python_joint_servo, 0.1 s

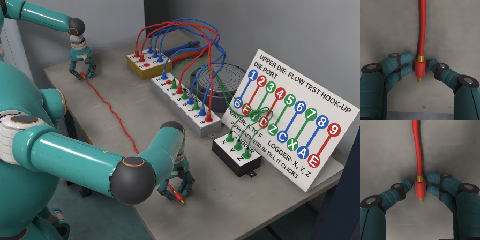R joints 79 86 -85 117 85 -70 50, 390 -350 877, 2 -7 -100, 100 0 2, 22, tips 0 -20 145, 12 19 146, -12 19 147. L joints 59 91 -64 111 85 -74 36, 389 421 877, 1 8 -100, -100 1 -1, 22, tips 0 20 146, 12 -18 146, -12 -19 147. Torso joints 478. Base. Camera -18 -1030 1830, 40 65 -64, 85 -53 0
right.servo_j([1.381, 1.499, -1.487, 2.046, 1.480, -1.227, 0.877])
right.gripper.move(0.022)
right.move_thumb(0.000, -0.020, 0.145)
right.move_index(0.012, 0.019, 0.146)
right.move_middle(-0.012, 0.019, 0.147)
left.servo_j([1.034, 1.588, -1.122, 1.942, 1.488, -1.289, 0.634])
left.gripper.move(0.022)
left.move_thumb(0.000, 0.020, 0.146)
left.move_index(0.012, -0.018, 0.146)
left.move_middle(-0.012, -0.019, 0.147)
torso.move(0.478)
base.move(0.000, 0.000, 0.000)

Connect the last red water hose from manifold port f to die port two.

right.servo_j([1.380, 1.497, -1.488, 2.045, 1.476, -1.224, 0.879])
right.move_middle(-0.012, 0.020, 0.147)
left.servo_j([1.031, 1.586, -1.125, 1.940, 1.485, -1.284, 0.633])
left.gripper.move(0.023)
left.move_index(0.012, -0.019, 0.147)
torso.move(0.477)
